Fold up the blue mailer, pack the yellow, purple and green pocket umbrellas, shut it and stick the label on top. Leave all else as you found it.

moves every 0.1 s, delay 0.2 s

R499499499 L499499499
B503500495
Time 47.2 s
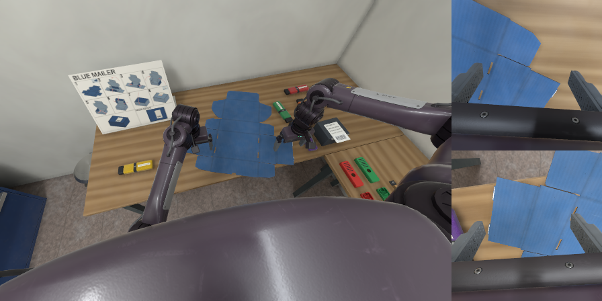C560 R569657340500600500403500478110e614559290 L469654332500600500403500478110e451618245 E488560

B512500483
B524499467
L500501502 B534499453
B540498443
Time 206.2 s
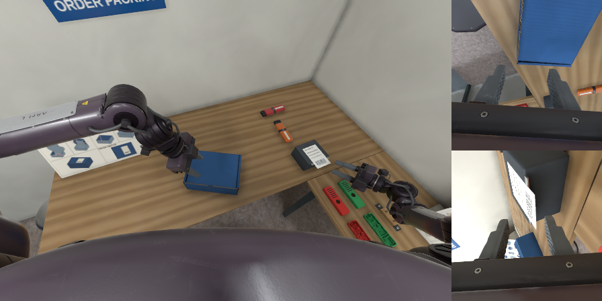C557 R620664331432535564515593466045e619587251 L478626310535594505507492599054e385556278 E500557

hold
hold
R498498499
R498497499
hold
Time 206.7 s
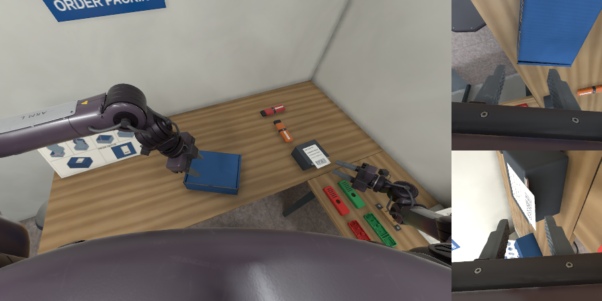C557 R620664331432535564515593466045e619587251 L478626310535594505507492599054e386556278 E500557

hold
hold
R493501503
R488504508
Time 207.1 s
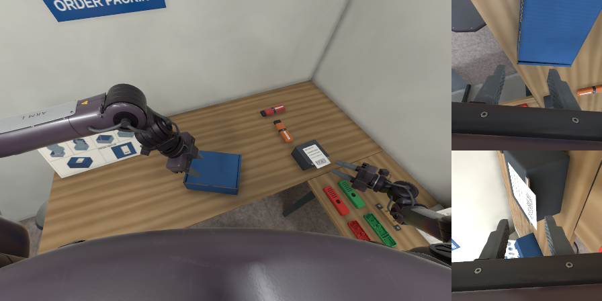C557 R620663331432535564515593466045e619587251 L478626310535594505507492599054e386556278 E500557

R486505511
R487505511500501500500
R487505510
R488504508
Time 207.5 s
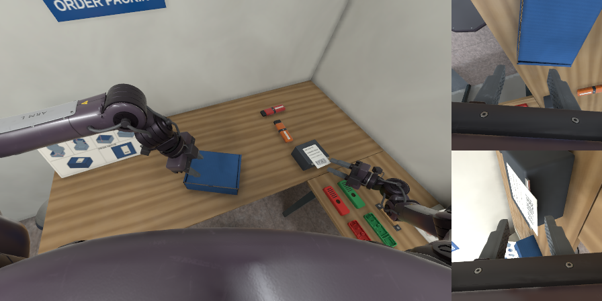C557 R616665335432535565515593466045e619587253 L478626310535594505507492599054e386556278 E500557

R493502505
R497499501
hold
hold
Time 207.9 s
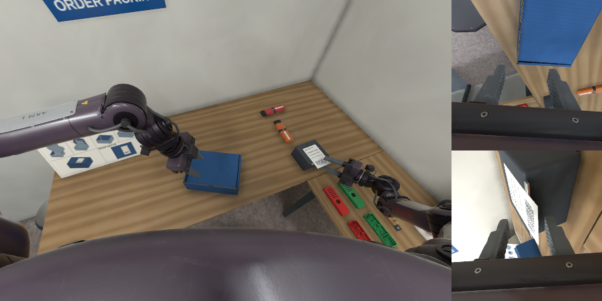C557 R612667338432534565514593466045e617587256 L478626310535594505507492599054e386556278 E500557

R499499499500500500460 L499499499500500500486
R499499499500500500460
R499499499500500500460
hold
R499498499500500500469
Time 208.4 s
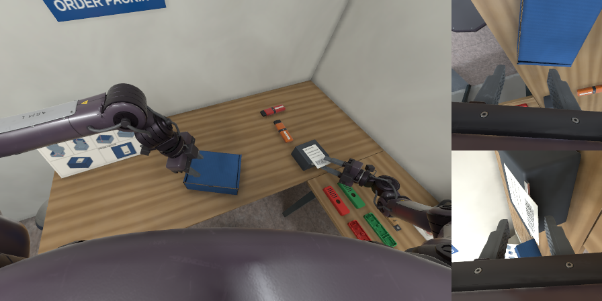C557 R612667338432535565514593465045e617587256 L478626310535594505507492599054e386556278 E500557

hold
hold
R499499499
hold
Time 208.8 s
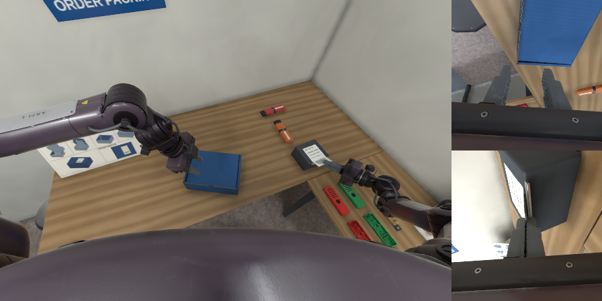C557 R612667338432534565514593465000e618587256 L478626310535594505507492599040e386556278 E500557

hold
hold
hold
hold
hold
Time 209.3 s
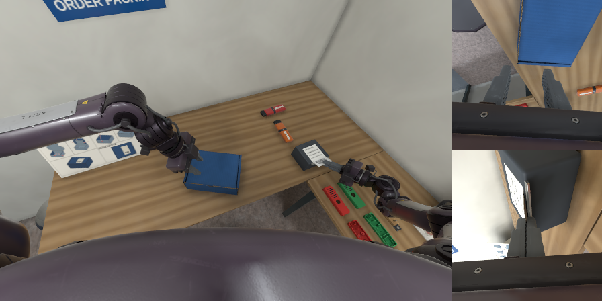C557 R612667338432534565514593465000e617587256 L478626310535594505507492599040e386556278 E500557

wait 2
R499497499
R499490498
R501481498 L499500500501501500500
R504472496 L499501504502505502500
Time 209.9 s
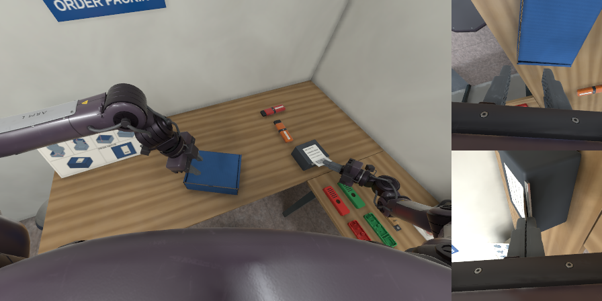C557 R612667338432534565514593465000e618587256 L478626310535594505507492599040e386556278 E500557

R505467493 L500503509503510503500
R502465491 L501504514504514504500
R496468490501501500500 L501504516505516504500
R481477491501503500500 L501504516505517504500
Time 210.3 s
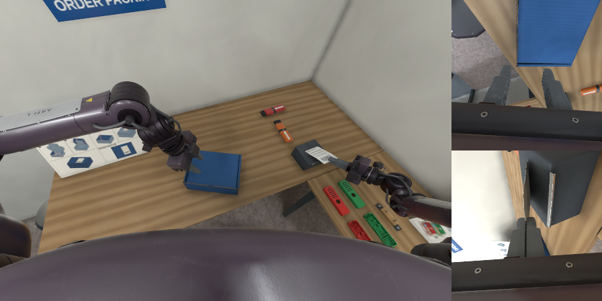C557 R614656337432535565514593465000e625573254 L478627312533594505515490598040e388556280 E500557

R465487493501504500500 L501505515505516504500
R453494494502504500500 L501505515505516504500
R448498494502505500500 L502505516505516505500
R447500495502506500500 L502506516505516505500
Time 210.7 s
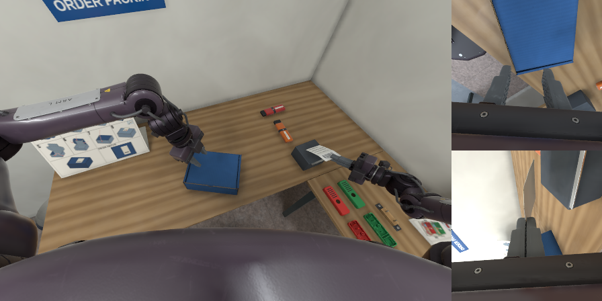C557 R606647333435534568513593466000e630558245 L479629319528596504540485590040e393555286 E500557

R447500495502506500500 L502506516504517504500
R447499494502505501500 L503506516504517504500e516494512
R448499494502505501500 L503507516504516504500
R448500495502505500500 L503507515504516504500
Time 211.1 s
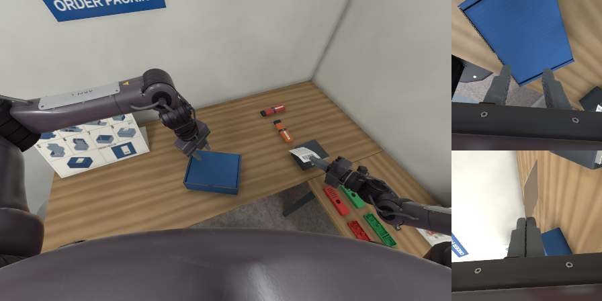C557 R584647331442532575510594468000e631557243 L480632327522597504563483576040e399554292 E500557

R447500495502506500500 L503508514503516505500
R447499495502506501500 L504508514503516505500
R448500494502506501500 L504508513503516504500
R448500494503506500500 L503508511502514503500
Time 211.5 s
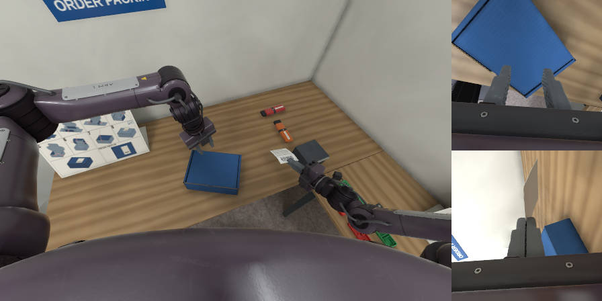C557 R561647329448529580507595470000e629563249 L482635334516599504581485557040e407552297 E500557

R448500494503505500500 L503507509502512503500
R448500495502505500500 L503508509502513503500
R448500495502506500500 L504511510502515504500
R448500495502506500500 L505512510501516504500
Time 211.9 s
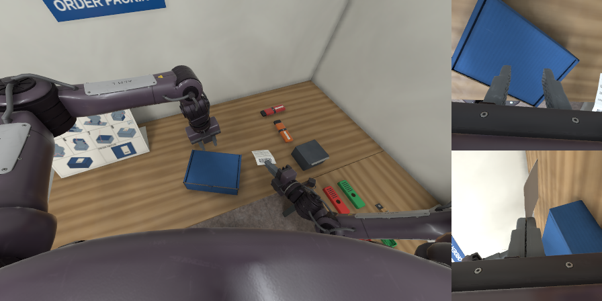C557 R538647326455526585504596473000e621577259 L484639339511599504592488537040e414552300 E500557

R448500494502506501500 L506513509501517504500
R447500494502506501500e455544502 L506514508501517504500
R448500494502506500500e453545488 L506514507501517504500
R449500494502505500500e452543476 L505512505501515504500
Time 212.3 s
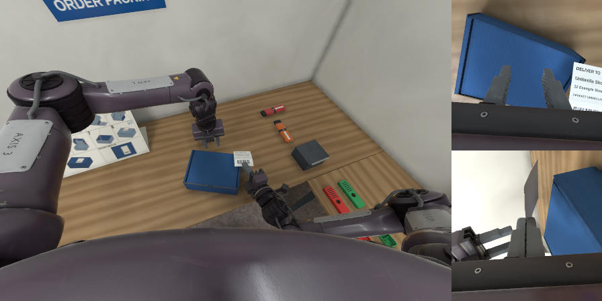C557 R515648324462523590501597475000e605596265 L486645344506600503599494514040e423552304 E500557

R452499494502505500500e451537471 L504509504501512503500
R461500495502504500500e458526475 L502505502501507502500
R473500497501503500500e469516482
R486500498e484508491
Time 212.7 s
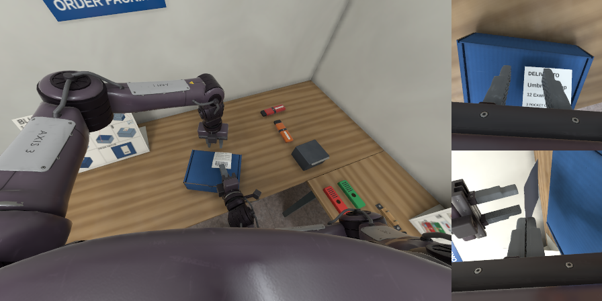C557 R493648322470520593498598478000e584615256 L489650347501600503600499491040e432553306 E500557

R496499499
hold
hold
hold
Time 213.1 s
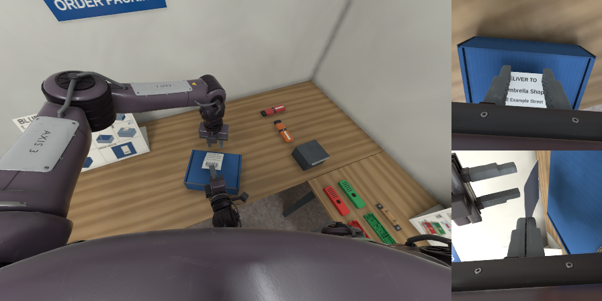C557 R486648321473520594498598479000e576619251 L489651348500600503599500489040e433553306 E500557

L500499499
R500500498
R501501498
hold
hold
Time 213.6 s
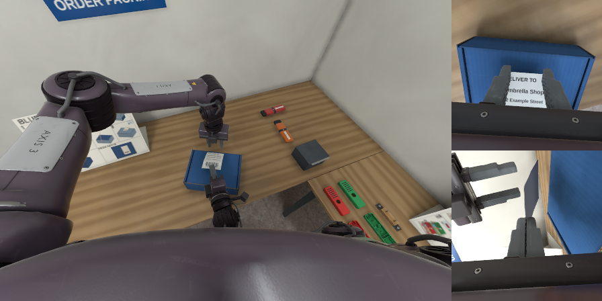C557 R486648321473520594498598479000e576619251 L489651348500600503599500489040e433553306 E500557

hold
R500506499
R500514499
R500517499
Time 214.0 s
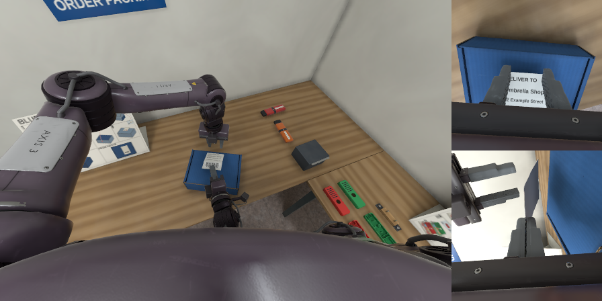C557 R486648321473520594498598479000e576619251 L489651348500600503599500489040e433553306 E500557

R500517498 L500500498
R500515497 L499506493
R500512496 L498513487
R499511496 L498516484
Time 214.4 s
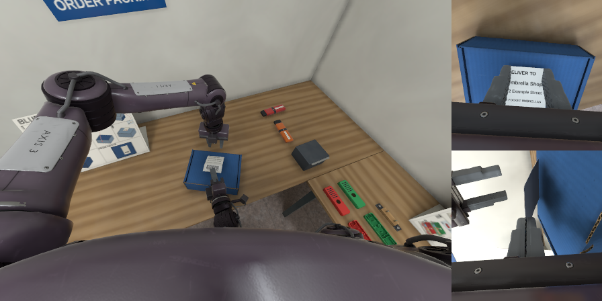C557 R486655321473519594498598479000e575620250 L489651348500600503599500489040e433553306 E500557

R499510496 L498517484
R500509496 L498518487
R500509496 L499519489
R500505497 L500517493
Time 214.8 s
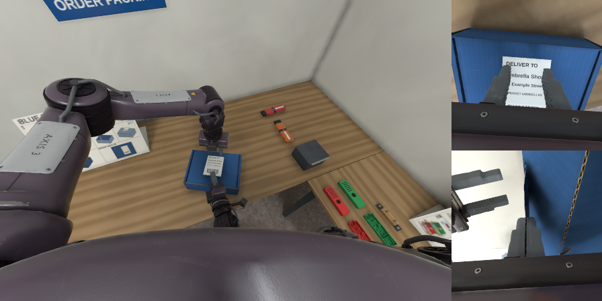C557 R486661320472519594498598479000e573621248 L488657342500600504599500489040e431557305 E500557

L500515496
L500511499
L500509500
hold
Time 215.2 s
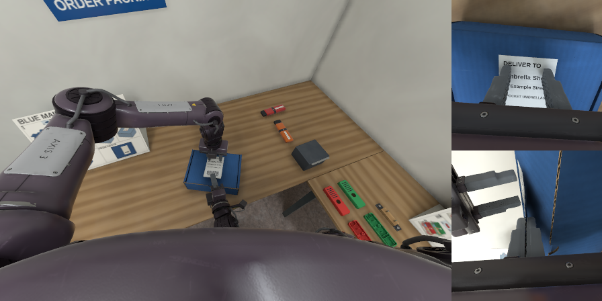C557 R486663319473519594498598479000e572621247 L488665339500600503599500489040e431561305 E500557

R500500499
hold
L499503499
R500499499500500500516
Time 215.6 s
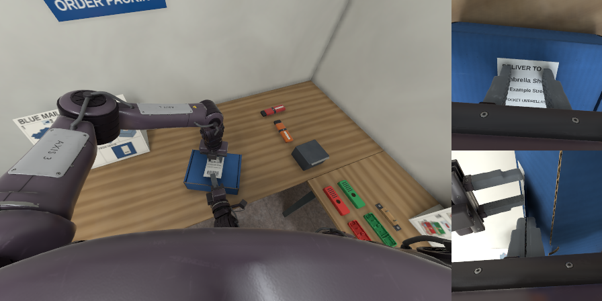C557 R486663319472519594498598479000e572621248 L488667339500600503599500489039e432562305 E500557

hold
hold
hold
hold
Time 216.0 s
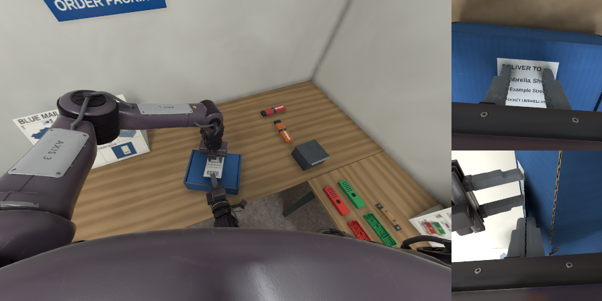C557 R486663319472519594497598479001e572621248 L488667339500600503599500489039e431562305 E500557

hold
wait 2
R500500497
R502499490
R504497482
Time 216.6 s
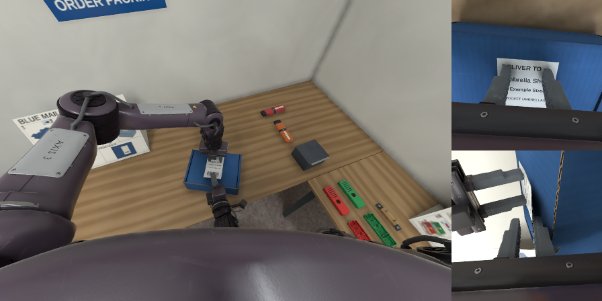C557 R486663319472519594498598479016e572621248 L488667339500600503599500489039e431562305 E500557

R507495479e507501484
R507493479e507500481
R506488477e509500478
R506483477e510499475 L499502499
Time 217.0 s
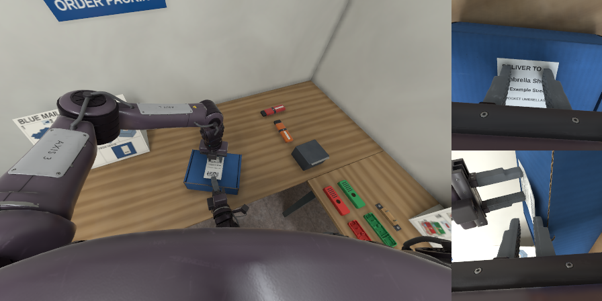C557 R487662313472520594498598479016e574621244 L488667339500600503599500489039e431562305 E500557

R506482480e509498475 L499498498
R505484484e507498479 L499493495
R502490490e503499488 L499489488e492492500
L498490482e490492499
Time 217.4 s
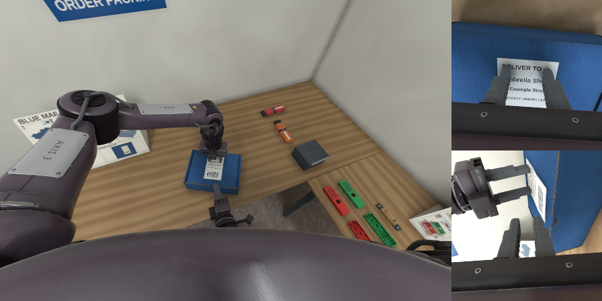C557 R490656304472520594498598479016e579621233 L488667339500600503599500489040e431562305 E500557

L497497480
R500500500 L497504483
L499507488
L500507493
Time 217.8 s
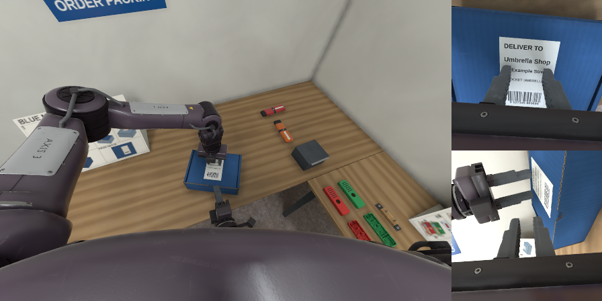C557 R491653301472520594498598479016e580620230 L487664333500600504599500489040e427560304 E500557

L500507496
L500507498
hold
hold
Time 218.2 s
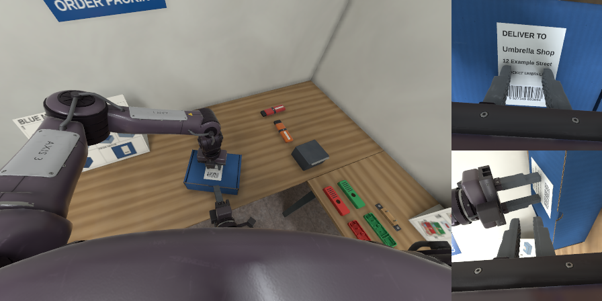C557 R491654301472519594498598479016e580620230 L487667329500600503599500489040e427562304 E500557

hold
hold
L499498499
L499493496
L499489489
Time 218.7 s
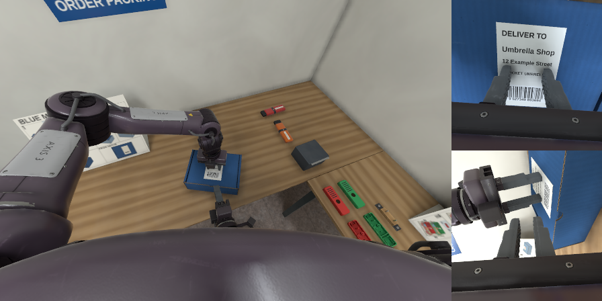C557 R491654302472519594498598479016e580620230 L487668330500600503599500489039e427562304 E500557

L498489482
L498496480
L498504483
L499508488
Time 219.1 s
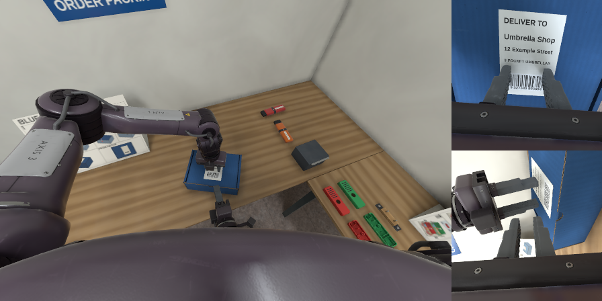C557 R491654301472519594498598479016e580620230 L486664325500600503599500489040e424561303 E500557

L499508494
L500507497
L500507499
hold
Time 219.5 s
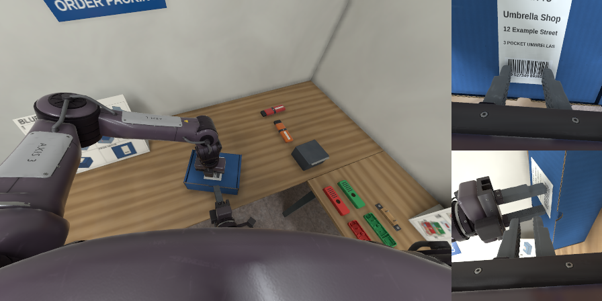C557 R491654301472520594498598479016e580620230 L486667320500600503599500489040e423562302 E500557

hold
hold
hold
hold
R507497496500500500540 L500494499500500500531
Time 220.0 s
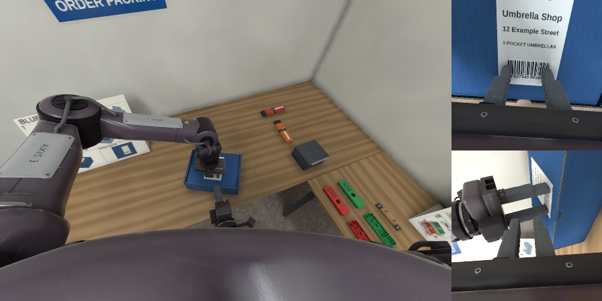C557 R491654302472519594498598479016e580620230 L486668320500600503599500489040e423563303 E500557

R514494493500500500540 L498484499
R519492491501500500540e518493490 L492477500500499500500
R522491489501500500538e520491485 L482475501500497500500
R523491489e521489489 L470473504500496500500
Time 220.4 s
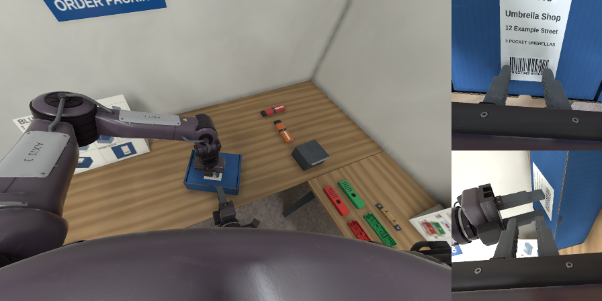C557 R495652300472520594498598479029e583619229 L485663320500600503599500489040e422561302 E500557

R522491490 L461473507499495500500
R518492492 L457473508499494500500
R514494494 L456473507499494500500e468481482
R508497496 L458473507499494500500
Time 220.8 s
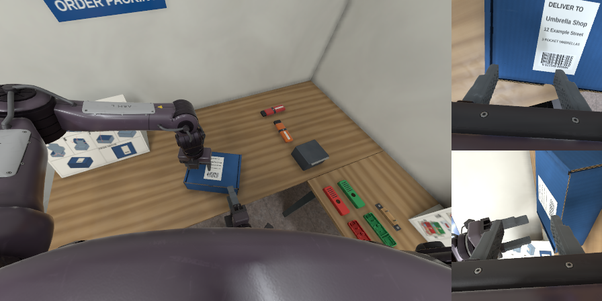C557 R505648296472519594498598479060e593615225 L471652322500600502600500496071e410554298 E500557

R503499497 L460475506498494500500
L468480504499496500500
L478486503499497501500e489489490
L490493502e498491498
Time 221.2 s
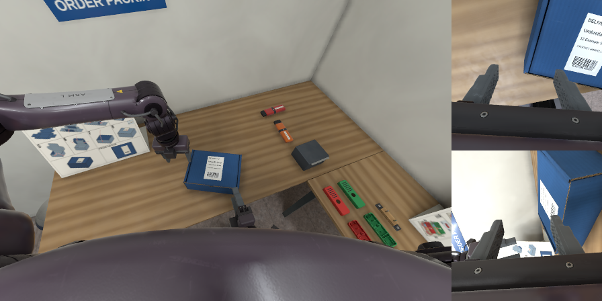C557 R508647295472519594498598480060e597612224 L453641325501600500600499505071e396547289 E500557

L498497501e501496501
hold
hold
hold
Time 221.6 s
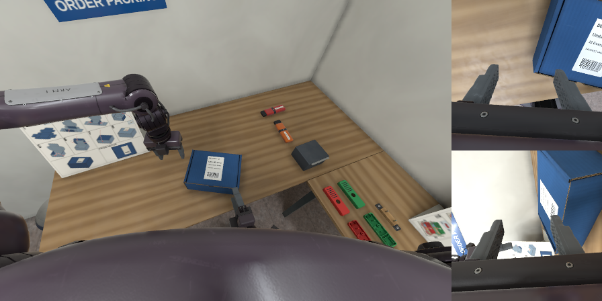C557 R508648295472519594498598480060e596612224 L449638326500600500600500507071e393544286 E500557

hold
hold
L502499499
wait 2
L500500499
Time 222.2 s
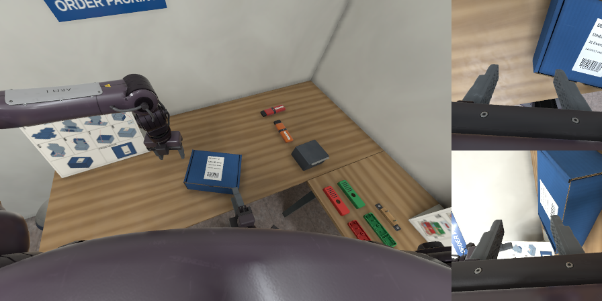C557 R508647295472519594498598480060e597612224 L449638326500600500600500507071e393544286 E500557

hold
hold
hold
hold
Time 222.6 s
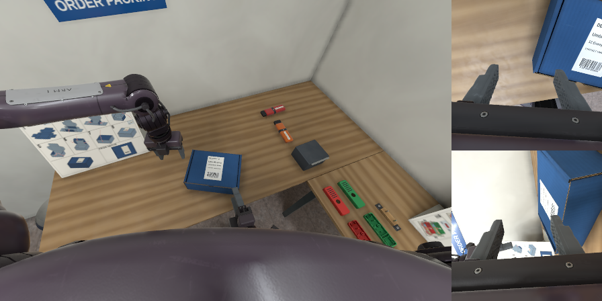C557 R508647295472519594498598480060e597612224 L449638326500600500600500506071e393544286 E500557

hold
hold
hold
hold
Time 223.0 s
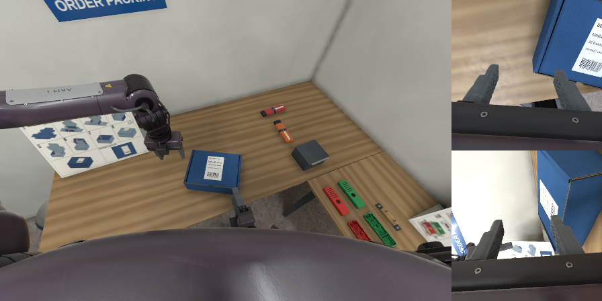C557 R508647295472519594498598480060e597612224 L449638326500600500600500506071e393544286 E500557

done
